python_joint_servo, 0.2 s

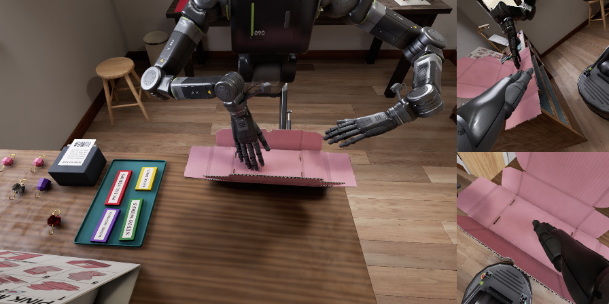R joints 47 34 -58 116 54 -84 70, 371 -38 822, -43 32 -84, 90 13 -42, 30, tips 55 104 74, 27 143 97, 4 153 102, -18 145 97, -40 121 88. L joints 29 66 -35 101 111 -68 -72, 384 275 828, 1 -18 -98, -7 98 -18, 30, tips 56 -104 74, 26 -144 97, 4 -153 102, -17 -145 98, -40 -123 85. Torso joints 267. Base. Camera 1007 -70 1454, -67 -8 -74, -7 100 -4
right.servo_j([0.828, 0.593, -1.019, 2.031, 0.943, -1.467, 1.221])
right.gripper.move(0.030)
right.move_thumb(0.055, 0.104, 0.074)
right.move_index(0.027, 0.143, 0.097)
right.move_middle(0.004, 0.153, 0.102)
right.move_ring(-0.018, 0.145, 0.097)
right.move_little(-0.040, 0.121, 0.088)
left.servo_j([0.511, 1.144, -0.606, 1.762, 1.946, -1.190, -1.250])
left.gripper.move(0.030)
left.move_thumb(0.056, -0.104, 0.074)
left.move_index(0.026, -0.144, 0.097)
left.move_middle(0.004, -0.153, 0.102)
left.move_ring(-0.017, -0.145, 0.098)
left.move_little(-0.040, -0.123, 0.085)
torso.move(0.267)
base.move(0.000, 0.000, 0.000)

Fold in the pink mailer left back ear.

right.servo_j([0.819, 0.586, -1.019, 1.985, 1.009, -1.487, 1.219])
right.gripper.move(0.015)
right.move_middle(-0.004, 0.141, 0.113)
right.move_ring(-0.024, 0.134, 0.106)
right.move_little(-0.040, 0.123, 0.084)
left.servo_j([0.684, 0.999, -0.648, 1.472, 1.867, -1.363, -1.342])
left.move_little(-0.040, -0.124, 0.084)
